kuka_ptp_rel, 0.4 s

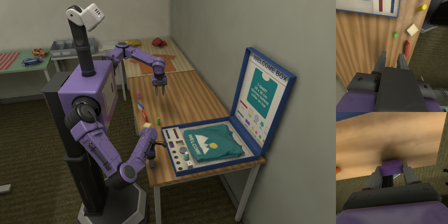R joints 44 37 92 114 15 99 36, 322 -77 38, 0 0 -100, 23 -97 0, 55. L joints 57 87 119 132 52 107 110, 371 321 261, 0 0 -100, -99 -16 0, 33. Torso joints 816. Base. Camera 428 -966 1056, 0 80 -59, 100 0 0

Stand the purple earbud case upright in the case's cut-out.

R: PTP_REL {A1 2.24, A2 1.14, A3 1.65, A4 4.50, A5 0.56, A6 5.05, A7 -1.05}
R: GRIP(52.5)
